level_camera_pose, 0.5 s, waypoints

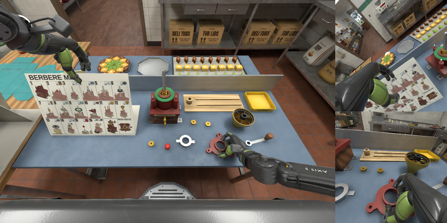R 241 602 233, -45 87 20, 41 1 91, 30, tips 16 17 108, 16 77 109, 6 45 62, -10 42 56, -22 42 51. L -274 275 349, 0 100 0, 0 0 -100, 42, tips 15 -18 125, 24 -75 126, 6 -75 125, -9 -40 66, -21 -39 60. Base. Head 0 54. Camera 617, 0 81 58, 100 0 0
R560650308455587520541501591030t500500500i500500500m500500500r500500500l500500500 L432569337500600500500500400042t500500500i500500500m500500500r500500500l500500500 B500500500 E500500

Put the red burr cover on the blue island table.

R560653308455587520541500591014t501508498i501492498l501499500 L431569337t500499500
